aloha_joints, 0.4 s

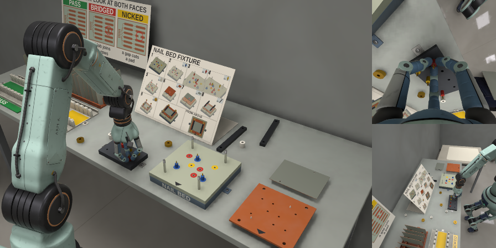R joints -2 13 120 -2 35 -97, 382 13 39, 0 -1 -100, -19 98 -1, 7, tips 0 -12 146, 10 6 146, -9 5 147. Torso joints 179. Base. Camera -463 -574 853, 76 32 -56, 37 -93 -4
[-0.040, 0.234, 2.101, -0.032, 0.615, -1.700, 0.05, 0.000, -0.012, 0.146, 0.010, 0.006, 0.146, -0.009, 0.005, 0.147, 0.179, 0.000, 0.000, 0.000]

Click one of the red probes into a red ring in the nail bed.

[0.055, 0.200, 2.028, 0.000, 0.723, -1.819, 0.00, 0.000, -0.005, 0.143, 0.002, 0.001, 0.141, 0.000, -0.001, 0.141, 0.179, 0.000, 0.000, 0.000]
